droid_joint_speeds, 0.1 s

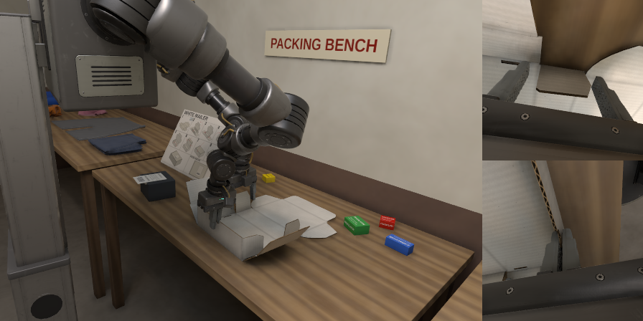R joints 57 6 -111 87 -54 -29 71, 353 -10 54, -1 14 -99, -100 -9 -1, 3. L joints 66 5 -120 60 -48 -11 63, 535 113 44, 11 1 -99, 99 8 11, 88. Torso joints 938. Base. Camera -99 -848 583, 52 80 -32, 85 -53 4

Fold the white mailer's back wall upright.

[0.00, 0.00, 0.00, 0.00, 0.00, 0.00, 0.00, 1.00, -0.01, 0.07, 0.01, 0.17, 0.00, -0.10, 0.05, 0.20, 0.000, 0.000, 0.000, 0.00]
